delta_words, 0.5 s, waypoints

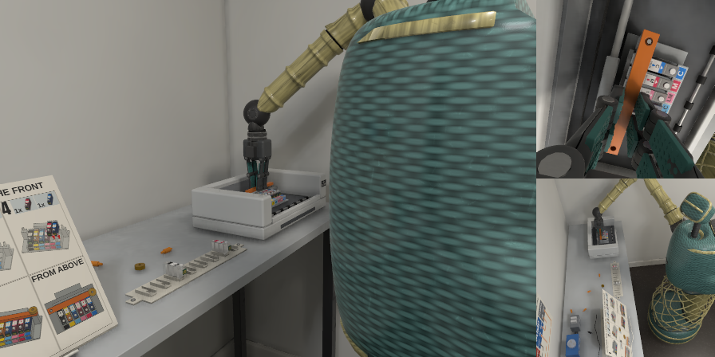R -38 295 1396, -1 100 0, 86 0 -52, 15. Base. Camera 409, 0 20 98, 100 2 0

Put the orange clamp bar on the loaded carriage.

R down 13 close 15
